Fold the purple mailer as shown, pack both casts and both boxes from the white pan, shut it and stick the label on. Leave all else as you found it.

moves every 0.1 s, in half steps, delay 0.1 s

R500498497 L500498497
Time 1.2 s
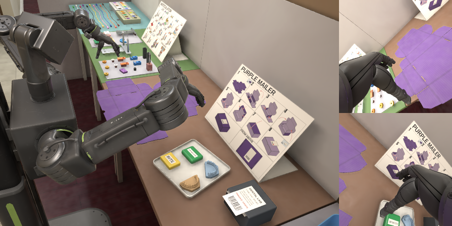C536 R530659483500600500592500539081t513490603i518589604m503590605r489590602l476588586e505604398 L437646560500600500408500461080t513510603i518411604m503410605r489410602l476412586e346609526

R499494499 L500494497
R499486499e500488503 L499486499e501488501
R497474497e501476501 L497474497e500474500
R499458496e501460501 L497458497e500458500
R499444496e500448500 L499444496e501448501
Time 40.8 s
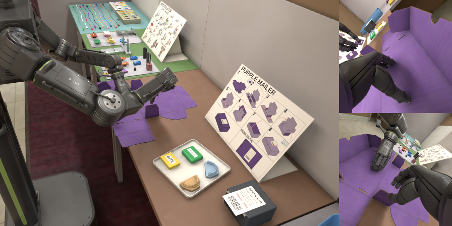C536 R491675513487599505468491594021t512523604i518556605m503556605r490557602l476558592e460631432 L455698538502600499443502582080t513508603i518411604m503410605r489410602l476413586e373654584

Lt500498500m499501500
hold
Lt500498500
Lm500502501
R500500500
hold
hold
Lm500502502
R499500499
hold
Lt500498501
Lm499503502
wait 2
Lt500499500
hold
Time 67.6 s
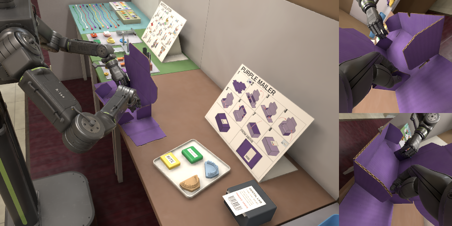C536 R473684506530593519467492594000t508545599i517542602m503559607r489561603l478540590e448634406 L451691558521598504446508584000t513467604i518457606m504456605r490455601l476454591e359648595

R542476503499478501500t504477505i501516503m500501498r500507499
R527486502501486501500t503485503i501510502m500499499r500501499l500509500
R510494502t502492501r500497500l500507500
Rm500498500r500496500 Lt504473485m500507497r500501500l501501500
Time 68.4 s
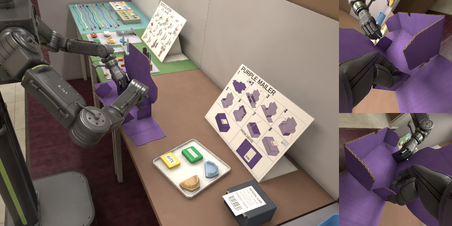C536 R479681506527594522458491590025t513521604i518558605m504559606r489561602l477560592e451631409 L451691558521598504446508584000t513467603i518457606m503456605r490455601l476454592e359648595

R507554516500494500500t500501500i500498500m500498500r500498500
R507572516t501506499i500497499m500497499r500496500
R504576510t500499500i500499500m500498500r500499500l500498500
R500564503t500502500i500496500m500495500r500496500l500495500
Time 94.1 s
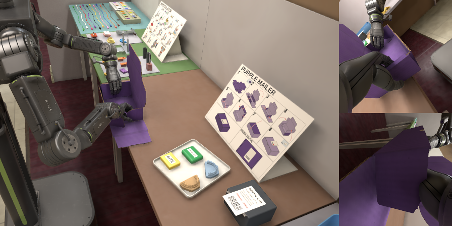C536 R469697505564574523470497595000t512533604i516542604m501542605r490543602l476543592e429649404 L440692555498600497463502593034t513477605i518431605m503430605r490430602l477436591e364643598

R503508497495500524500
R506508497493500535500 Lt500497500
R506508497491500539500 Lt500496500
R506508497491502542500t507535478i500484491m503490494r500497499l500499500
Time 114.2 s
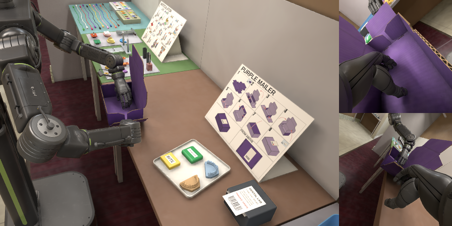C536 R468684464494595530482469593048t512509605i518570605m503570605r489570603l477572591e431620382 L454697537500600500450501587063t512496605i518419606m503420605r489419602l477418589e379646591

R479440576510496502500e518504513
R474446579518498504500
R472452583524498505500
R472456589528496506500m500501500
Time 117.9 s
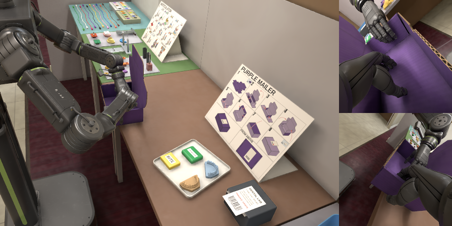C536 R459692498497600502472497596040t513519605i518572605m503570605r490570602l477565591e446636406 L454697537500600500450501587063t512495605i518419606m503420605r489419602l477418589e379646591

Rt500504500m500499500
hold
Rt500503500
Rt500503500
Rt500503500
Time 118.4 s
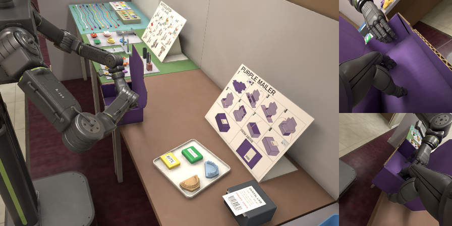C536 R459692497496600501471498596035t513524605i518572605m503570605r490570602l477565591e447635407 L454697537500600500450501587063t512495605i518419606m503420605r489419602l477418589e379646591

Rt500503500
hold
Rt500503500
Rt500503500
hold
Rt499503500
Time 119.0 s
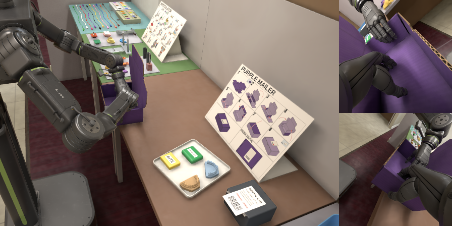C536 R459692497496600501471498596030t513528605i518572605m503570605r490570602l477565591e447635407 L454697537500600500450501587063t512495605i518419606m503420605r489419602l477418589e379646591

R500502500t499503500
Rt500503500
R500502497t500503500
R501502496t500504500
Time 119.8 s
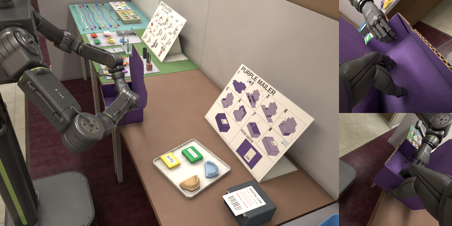C536 R459692497497600501471498596023t513535605i518571605m503571605r490571602l477567591e446635406 L454697537500600500450501587063t512495605i518419606m503420605r489419602l477418589e379646591

Rt505530481i499480498m501488498r500495499
Rt505531480i499479497m501487498r500494499l500498501
Rt505529481r500493500l500497501
Rl500496501
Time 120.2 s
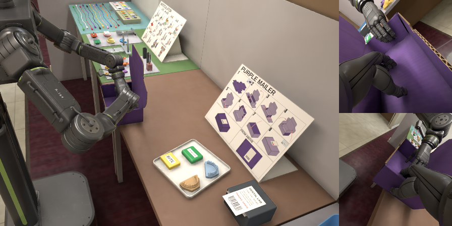C536 R460692496496600501471498596018t513539603i518569605m504570605r489570602l477567592e446635406 L454697537500600500450501587063t512495605i518419606m503420605r489419602l477418589e379646591

hold
Rl499497500
hold
hold
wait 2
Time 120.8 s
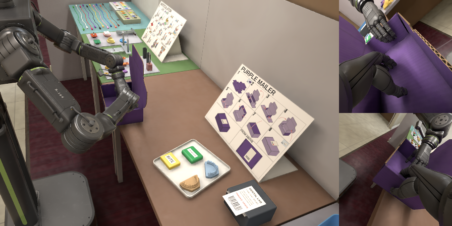C536 R460692496496600501471498596018t513538603i518568605m504569605r489569602l477566592e446635406 L454697537500600500450501587063t512495605i518419606m503420605r489419602l477418589e379646591

Rt504528482
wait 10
Rt504527483m500488497l500498500
hold
hold
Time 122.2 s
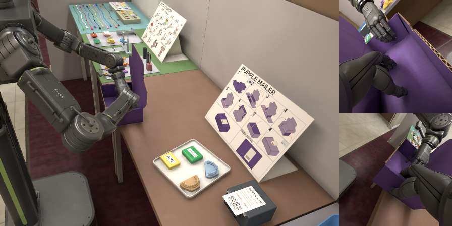C536 R459692496496600501471498596018t513538603i518568605m503569605r489569602l477566592e446635406 L454697537500600500450501587063t512495605i518419606m503420605r489419602l477418589e379646591

hold
hold
hold
hold
hold
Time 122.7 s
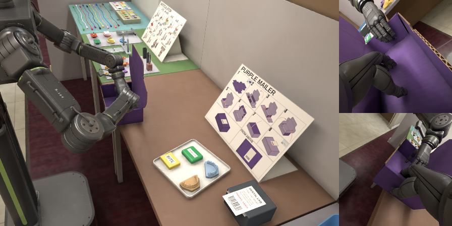C536 R459692496496600501471498596018t513538603i518568605m503569605r489569602l477566592e446635406 L454697537500600500450501587063t512495605i518419606m503420605r489419602l477418589e379646591

hold
hold
hold
Rt503527484i500481496m500489498r501494499l500497500
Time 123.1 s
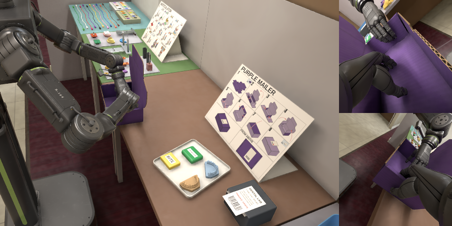C536 R460692496496600501471498596016t513539603i518567605m503568605r489568602l477566592e446635406 L454697537500600500450501587063t512495605i518419606m503420605r489419602l477418589e379646591

hold
hold
hold
hold
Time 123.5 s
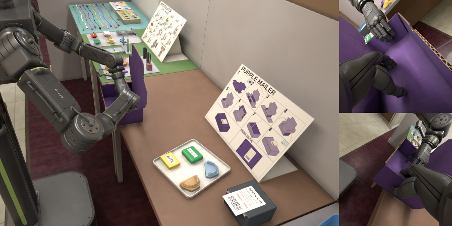C536 R460692496496600501471498596014t513540603i518565605m503566605r490567602l477565592e446635406 L454697537500600500450501587063t512495605i518419606m503420605r489419602l477418589e379646591

Rm500490498r500495499l500497500
Rt502518491i500489498m500494499r500497500l500498500
R499500504t500504498i500498500m500499500r500499500l500499500
R497500506t500499500i500502500m500502500r500502500l500502500
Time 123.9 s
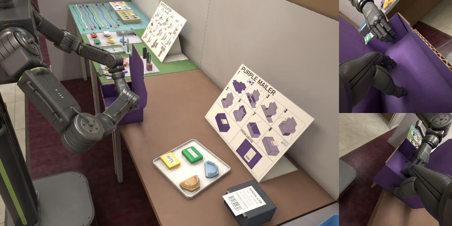C536 R460693496496600501471498596012t513540603i518564605m503565604r490565602l477564591e446635406 L454697537500600500450501587063t512496605i518419606m503420605r489419602l477418589e379646591

R496500507t500499500i500503500m500503500r500503500l500503500
R496500507500502500500t500499500i500503500m500503500r500503500l500503500
R496500510t500498500i500503500m500503500r500503500l500503500
R496500510t500491500i500505500m500505500r500505500l500504500
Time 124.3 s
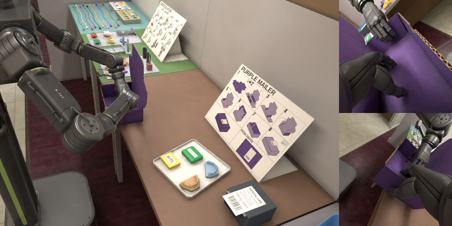C536 R459693496496600501472498596019t513536604i518567605m503568605r490568602l478567591e446635406 L454697537500600500450501587063t512496605i518419606m503420605r489419602l477418589e379646591

R496502510t500481500i500503500m500503500r500503500l500502500
R496502510t500477500i499501501m500501501r500501500l499500500
R496500507t500485500i499498500m500498500r500498500l499497500
R496500507t500494500i499496500m500497500r500496500l499496500
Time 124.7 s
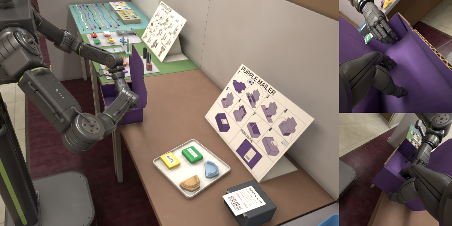C536 R459693498496600501472498596041t513517604i518570605m503571605r490571602l477569592e446636407 L454697537500600500450501587063t512496605i518419606m503420605r489419602l477418589e379646591

Rt500501500i500495500m500496500r500495500l500497500
Ri500495500m500495500r500495500
Ri500496500m500495500r500496500
Rt500502500m500497500l500495500
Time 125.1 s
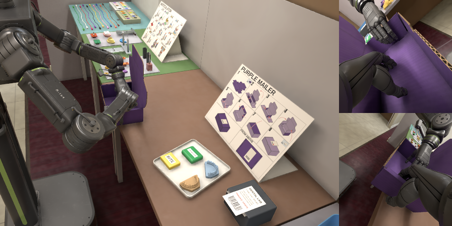C536 R459693498496600501472498596038t513515604i518565605m503566605r490566602l477565592e446636407 L454697537500600500450501587063t512496605i518419606m503420605r489419602l477418589e379646591

Rt500503500i500496500m500495500r500496500l500494500
Ri500496500r500496500
Rt500503500i500496500m500496500r500496500l500495500
Rt500503500i500496500m500496500r499496500l500495500
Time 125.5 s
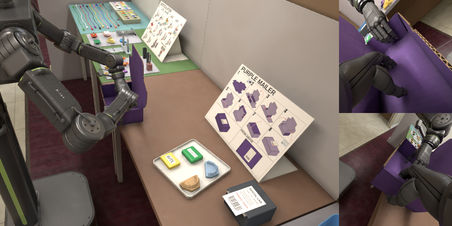C536 R459693498496600501472498596030t513518604i517561605m503561605r490562602l477560592e446636407 L454697537500600500450501587063t512496605i518419606m503420605r489419602l477418589e379646591

Ri500496500m500496500r499496500l500495500
Rt500503500i500496500m500496500r500496500l500495500
Rt500503500i500496500m500496500r500496500l500495500
Rt500503500i500496500m500496500r500496500l500499500
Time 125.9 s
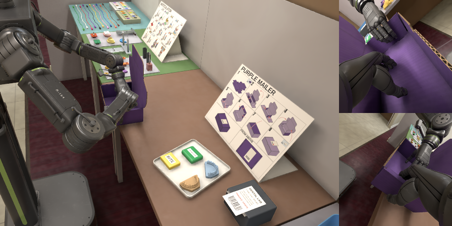C536 R459693498496600501472498596023t513521604i517556605m503557605r489557602l477554592e446636408 L454697537500600500450501587063t512496605i518419606m503420605r489419602l477418589e379646591

Rt500503500i500495500m500495500r500496500l500501500
Rt500503500i500501500m500501500r500496500
Rt499503501r500501500
Rt499503501
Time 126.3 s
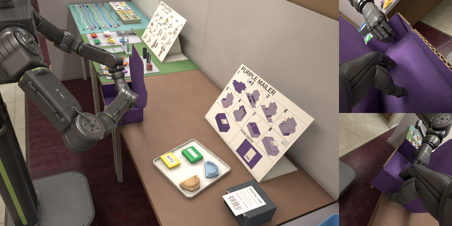C536 R458693499496600501472498596018t513524604i517555606m503555605r489554602l477555592e446636408 L454697537500600500450501587063t512495605i518419606m503420605r489419602l477418589e379646591

R500500500499502501500t500504500
Rt500506500
Rt500506500
Rt500503499i500498500m500499500
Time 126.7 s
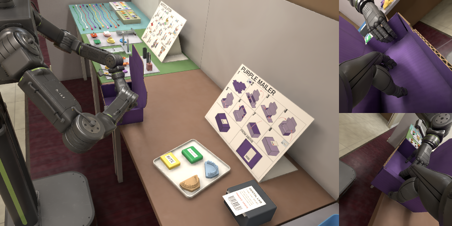C536 R459693498496600501473498596016t513528605i517556605m503557605r489556602l477555592e447636408 L454697537500600500450501587063t512496605i518419606m503420605r489419602l477418589e379646591

Rt502518493i500490497m500495498r500497499l500499500
Rt504530484i499483494m500491497r501495499l500498500
Rt505536479i499480492m501489496r501494498l500497500
Rl500497499
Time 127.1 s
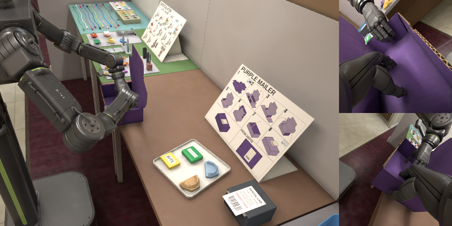C536 R459693498496600501473498596010t513531604i517553605m503554605r490555602l477554592e447636408 L454697537500600500450501587063t512496605i518419606m503421605r489419602l477418589e379646591

Rm501491496r500495499l501496499
Ri500483493m500492497r500497500
Rl500498500
Ri501483493r500496499
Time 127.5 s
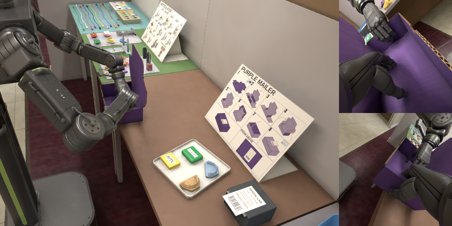C536 R459693498496600501472498596004t512535603i514551604m504552604r490553602l477553591e446636408 L454697537501600499450501587066t512499604i518419606m503421605r489419602l477418589e379646591

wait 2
R500496500
hold
R500496497
hold
Rt505529482r501495499l501497500
hold
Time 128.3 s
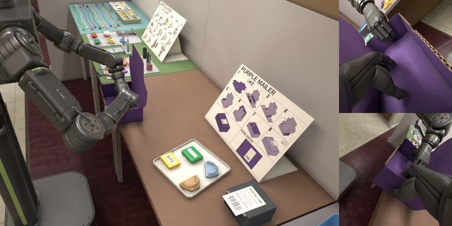C536 R459693498496600501472498596004t513535603i516551604m504552604r490553602l477553592e446636407 L454697537501600499450501587068t512501604i518419606m503421605r489419602l477418589e378646591

hold
R501506501498500513500t504526485i501485494r500495498l500496499
R501516504498500524500t503522488i501487495m500494497
R503524506498500530500t502520491i500489496r500496498l500497499
R501530504498500530500t502518492i499491497m500496498r500498499
R501532501t501517493i499493498m500498500
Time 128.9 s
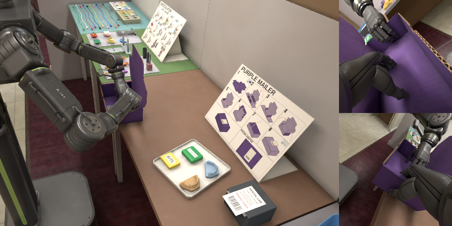C536 R459694499485599501472495596004t513534603i518550604m503551603r490551601l477552592e447638411 L454697537501600499450501587068t512501604i518419606m503421605r489419602l477418589e379646591

R499532501t502518492r500500501
R499524501t502518492m500499500l500499500
Rt502517493
Ri500494498r500498500
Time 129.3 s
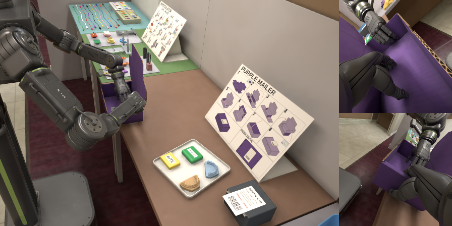C536 R459695499480598501472494596005t513533603i518550604m503551604r490552602l477552592e447638412 L454697537501600499450501587068t511501604i518419606m502421605r489419602l477418589e379646591

hold
Rt501516494
Ri499494498r500498499
Rt501513495i499496498m500499500
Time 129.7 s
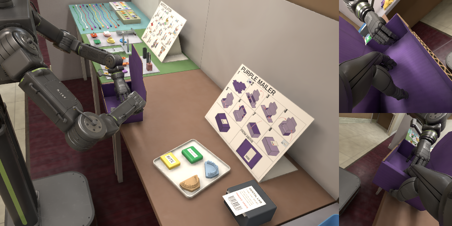C536 R459696499481598501472494596005t514533603i518550604m503551604r490551602l477552592e447639412 L454697537501600499450501587068t511501604i518419606m503421605r489419602l477418589e379646591

R497520500t500509496i499498499m500501500
R497522500t500506498i500499500m500502501r500499500
R497528500t500504499i500501501r500500501
R497532500t499503500m500502501
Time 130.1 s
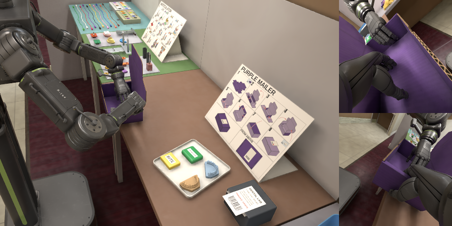C536 R459696499481598501472494596007t514532603i517550604m503552604r489551602l477551592e447639412 L454697537501600499450501587068t511501604i518419606m503420605r489419602l477418589e379646591

R497532500t499502499i500502500
R497528497t499503499r500499500l501500500
R497516497t500503499i500502500m500501500
R497506494t500503499r500499499
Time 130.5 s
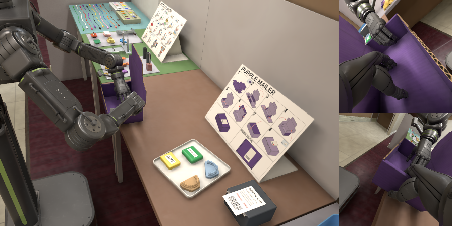C536 R459697500483599502472494596011t513529604i517552605m503554605r489551603l476551592e447639412 L454697537501600499450501587068t511500604i518419606m503420605r489419602l477418589e379646591

R497504494r500499500
Rt500502499r500499500
R497506497t500502500
hold
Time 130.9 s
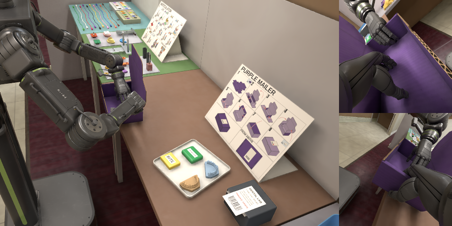C536 R459696499481598501472494596012t513529604i517553605m503554605r489550603l476551592e447639412 L454697537501600499450501587068t512501604i518419606m503420605r489419602l477418589e379646591

hold
Ri500501500
Rt500504499i500500501 L499510501499502499500
R499504499t501508498i500497500m500499500r500499499 L500506500500506494500
R499502499t501513496i500495499m500497500r500498499 L503498500503512489500
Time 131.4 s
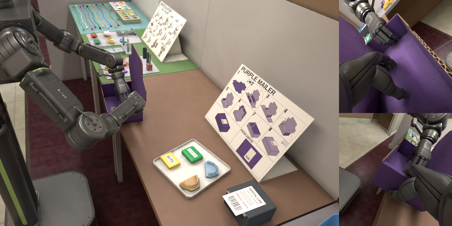C536 R459696499480598500472494596011t513530605i517553605m503554605r489550602l476551592e447639412 L454697537501600499451501587068t513501604i518419606m503420605r489419602l477418589e379646591

R500500500t501513495i500494498m500497499 L506492500504516484500
R499498501500502503500t501514495i500495498m500497499 L510488504504518479500
R497496500500502494500 L521488521507520473500t500501500m500499500
R493498499502502484500e500490486 L532492536512520469500t500501500
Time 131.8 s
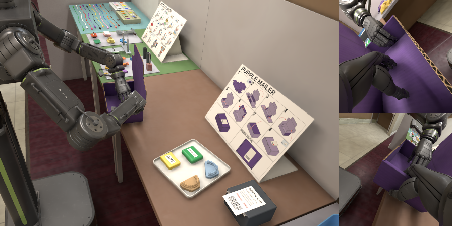C536 R459696500480598500472494596006t513533604i518550605m503551604r489550602l477551592e447639412 L456696538511599502459503591069t513501604i518419606m503420605r489419602l477418589e378645592

R493498499503502475500t501511496i500495498r501497499 L548496523509514475500
R497498497505502470500 L558500499
R519498487506500475500 L567500474501500493500
R544500474504498482500m500498500 L570500463
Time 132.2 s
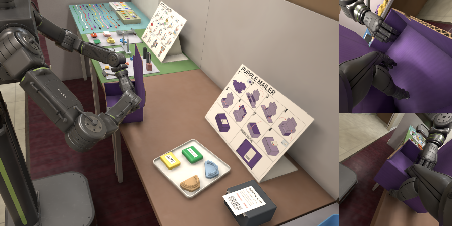C536 R459695499494600502473496596006t513533604i518551604m503551604r490550602l477551592e447637408 L465696540522598504465504594070t513502604i518419606m503419605r489419602l477418589e382645590

R563500464504496487500 L571500458501496499500
R574500458503496489500 L571498458501496499500
R577500458503496489500 L571498458501494499500
R577500458503496489500 L571498458
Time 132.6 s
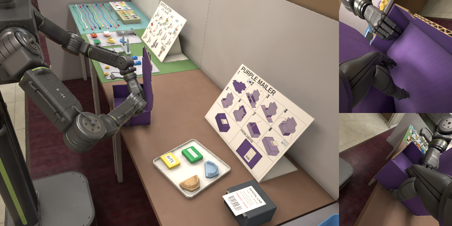C536 R470696493500600504470496595005t513533604i518551604m503551605r490549602l477551592e447635406 L476696534522598505463503593070t513502604i518419606m503419605r489419602l477418589e393645582

R577498458503496489500 L570498457501494499500
R577498458503496489500 L570498457
R577498458503496489500 L570498457500494500500
R577498458503496489500 L564498460t500497500i500502500m500503500r500502500l500502501
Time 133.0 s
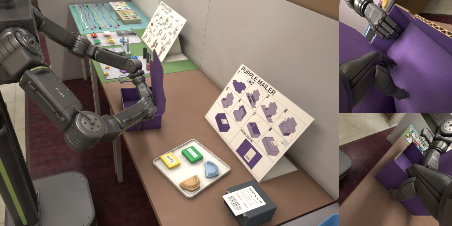C536 R483696487505600506468496595005t513533604i518551604m503551605r490549602l477551592e448633406 L488696527521598506461503592070t513502604i518419606m503419605r489419602l477418589e403643573

R577498458503496489500 L540492469t500491500i500507500m500508500r500507500l500507503
R573498460503496489500t499508497i499495499 L510480479t500487500i500511500m500512500r500511500l500511503
R551498472t500503499i500499500m500499500r500499500 L485444490499498501500i500511500m500510500r500511500l500510502e500486525
R527494485t500499500i500501500m500501500r500501500l500501500 L466408497496498507500t500496500i500501500m500501500r500506500l500505500e495476547
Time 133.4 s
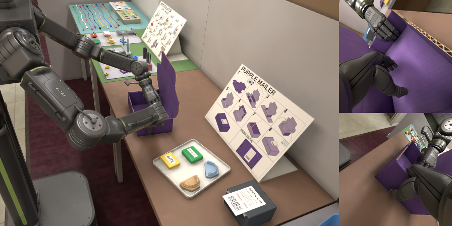C536 R494696481510599508466496594006t513533604i517551605m503551605r490550602l477551592e449633407 L492694523521598506459503591049t513491604i518429606m503430605r489428602l477429592e407641569

R510468496t500499500i500501500l500502500 L456382504494500511500i500500499m500502500r500501500l500500499
R501436499500500497500t500498500i500502500m500502500r500502500l500503500 L449378511493500510500t500499500i500501500r500501500l500501500
R499410499t500498500i500503500m500503500r500503500l500503500 L445400526497496494500t500493500i500505500m500504500l500501500
R497400497t500492500i500506500m500506500r500507500l500507500 L440430542500492477500t499500500i500501500m500501500
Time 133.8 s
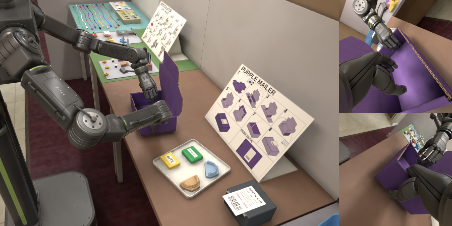C536 R496689480512599508466496594011t513530604i518553605m503553605r490552603l477554592e450630405 L486676524518598504459504591045t513489604i518431605m503431605r489431602l477430592e404637578

R497402494500502500500t500486500i500512500m500511500r500509500l500510500e510456476 L436458557502490462500t500495500i500503500m500502500
R500410489499506501500t500483500i500515500m500514500r500513500l500511500 L431476567503488455500t500502500i499500500m500500499
R503432480500514503500i500511500m500510500l500509500 L430484571505488451500
R506456475499524504500i500504500r500508500l500507500 L431486573506488449500
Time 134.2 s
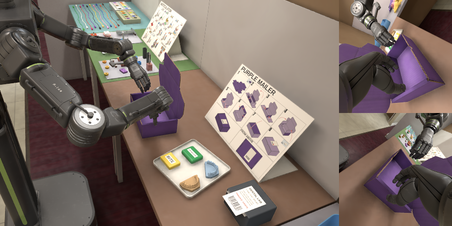C536 R496675479512599508468497595040t513515604i518568605m503566605r490564603l477565592e451623401 L477671533538592507455512588042t513488605i517433605m503433605r489431602l477431592e389640590

R510474468500532506500t499496500 L431488573505488448500m500500501
R512484463500536506500 L431488573505488448500i501500500m500500501
R513488462500536506500l500501500 L431490573505488451500
R513490462500536506500 L434490573506488449500
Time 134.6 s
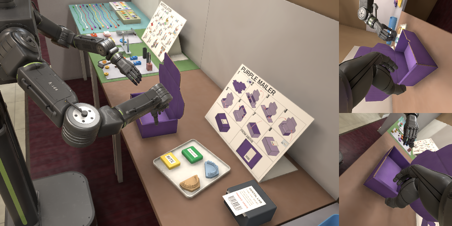C536 R498671473510599506485496599044t512511604i518568605m503568605r490568603l477569592e448620396 L468669545561578513453522586043t513489605i518433605m503432606r489431602l477431592e368642598

R515490461500536506500 L434490573506488449500
R515490461500536506500 L436490574506488449500
R516490459499536504500 L440488573506490449500
R515490461499536504500 L445488573509492452500
